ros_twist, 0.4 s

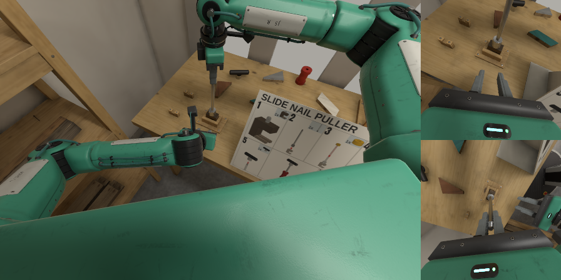R 571 -97 241, 0 0 -100, -100 9 0, 12. L 460 -45 95, 66 -27 -71, -37 -93 1, 30. Base. Camera 121 -12 635, 49 -8 -87, -17 -99 0

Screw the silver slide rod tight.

right_twist: {linear: {x: 0.000, y: 0.000, z: 0.001}, angular: {x: -0.01, y: 0.00, z: 0.01}}
right_gripper: {position: 0.027}
left_twist: {linear: {x: 0.000, y: 0.000, z: 0.000}, angular: {x: 0.00, y: 0.00, z: 0.00}}
left_gripper: {position: 0.030}
cmd_vel: {linear: {x: 0.000, y: 0.000}, angular: {z: 0.000}}
